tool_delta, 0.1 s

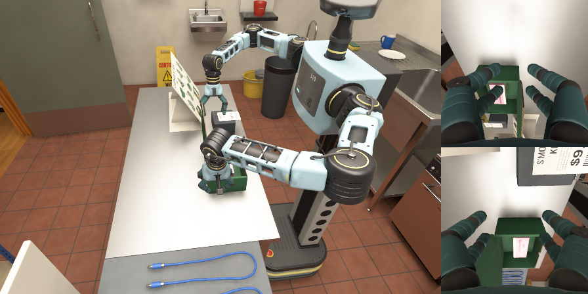R -17 665 1004, 3 98 -20, 99 0 14, 74, tips 18 -45 131, 19 45 131, -19 46 131, -19 -45 131. L -1 643 544, -1 97 23, -99 2 -13, 34, tips 18 25 131, 19 -25 131, -19 -25 131, -19 25 131. Base. Camera 834, 2 66 75, 100 -2 0

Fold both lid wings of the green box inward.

R500441480500495500501t500500500i500500500m500500500r500500500 L500513502498499500501t500500500i500500500m500500500r500500500 B500500500
